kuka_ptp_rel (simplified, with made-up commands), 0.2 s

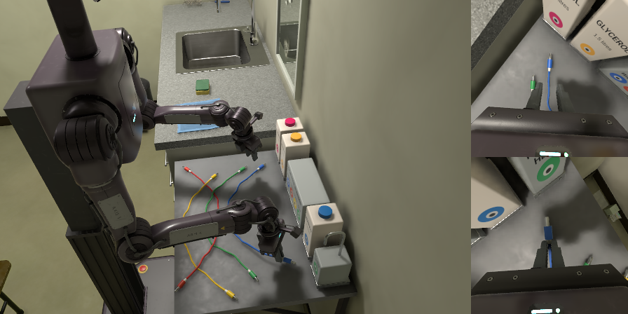R joints 3 9 -15 85 2 -75 44, 505 -216 38, 22 -13 -97, -50 -86 0, 6. L joints 2 12 -14 99 -24 -88 74, 480 195 107, 21 15 -97, 58 -81 0, 26. Torso joints 901. Base. Camera 337 -855 1057, 6 74 -67, 99 -12 -5

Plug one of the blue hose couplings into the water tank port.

R: PTP_REL {A1 -1.39, A2 -1.08, A3 3.69, A4 3.75, A5 -8.38, A6 -0.59, A7 -7.81}
R: GRIP(0.1)
L: PTP_REL {A1 0.07, A2 -0.03, A3 0.02, A4 -0.12, A5 -0.01, A6 0.02, A7 -0.03}
